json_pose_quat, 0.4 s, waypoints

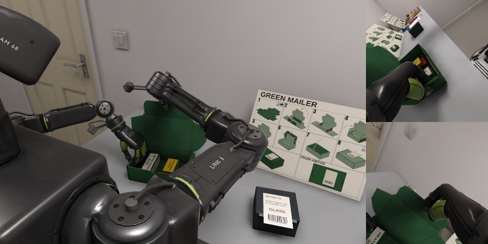R 601 58 1070, 33 12 -94, 88 32 35, 0, tips 16 41 123, 21 53 125, 4 51 124, -13 49 122, -28 50 109. L 476 141 878, -1 0 -100, -11 99 0, 4, tips 16 -36 124, 22 -55 126, 4 -54 126, -12 -54 121, -27 -53 109. Base. Camera -121 -380 1488, 77 40 -50, 45 -89 -1
{"right": {"position": [0.601, 0.058, 1.070], "rotation": [0.101, 0.563, 0.807, 0.144], "gripper": 0.000, "thumb": [0.016, 0.041, 0.123], "index": [0.021, 0.053, 0.125], "middle": [0.004, 0.051, 0.124], "ring": [-0.013, 0.049, 0.122], "little": [-0.028, 0.050, 0.109]}, "left": {"position": [0.476, 0.141, 0.878], "rotation": [0.005, 0.053, -0.999, -0.002], "gripper": 0.004, "thumb": [0.016, -0.036, 0.124], "index": [0.022, -0.055, 0.126], "middle": [0.004, -0.054, 0.126], "ring": [-0.012, -0.054, 0.121], "little": [-0.027, -0.053, 0.109]}, "base": [0.000, 0.000, 0.000]}

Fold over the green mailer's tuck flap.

{"right": {"position": [0.593, 0.057, 1.066], "rotation": [0.173, 0.547, 0.781, 0.249], "thumb": [0.020, 0.074, 0.104], "index": [0.019, 0.030, 0.114], "middle": [0.005, 0.043, 0.119], "ring": [-0.011, 0.042, 0.119], "little": [-0.027, 0.049, 0.109]}, "left": {"position": [0.475, 0.141, 0.878], "rotation": [0.007, 0.050, -0.999, -0.007], "gripper": 0.000, "thumb": [0.016, -0.062, 0.113], "index": [0.020, -0.040, 0.120], "middle": [0.004, -0.047, 0.122], "ring": [-0.012, -0.051, 0.120], "little": [-0.027, -0.051, 0.109]}}
